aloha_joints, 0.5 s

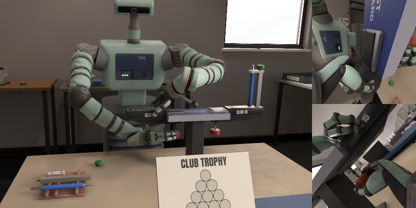R joints 71 20 -107 85 97 88 16, 495 105 134, 30 94 16, 93 -33 14, 34, tips 13 16 104, 18 63 105, 3 62 105. L joints 84 36 -65 67 -83 113 -5, 494 18 221, -1 -67 -75, 100 -1 0, 34, tips 12 -13 105, 17 -59 105, 3 -59 105. Torso joints 219. Base. Camera 1561 -182 498, -96 19 -22, 19 98 2
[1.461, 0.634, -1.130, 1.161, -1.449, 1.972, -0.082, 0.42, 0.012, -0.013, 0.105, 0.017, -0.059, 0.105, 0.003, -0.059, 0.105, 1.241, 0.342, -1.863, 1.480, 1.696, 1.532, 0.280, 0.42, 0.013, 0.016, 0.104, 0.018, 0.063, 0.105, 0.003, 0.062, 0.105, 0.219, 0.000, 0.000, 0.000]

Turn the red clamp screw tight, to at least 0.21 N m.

[1.463, 0.639, -1.129, 1.166, -1.451, 1.974, -0.085, 0.24, 0.013, -0.048, 0.094, 0.017, -0.037, 0.097, 0.004, -0.046, 0.100, 1.430, 0.233, -2.197, 0.837, 0.868, 1.461, 1.571, 0.23, 0.013, 0.026, 0.102, 0.018, 0.057, 0.104, 0.003, 0.057, 0.104, 0.218, 0.000, 0.000, 0.000]
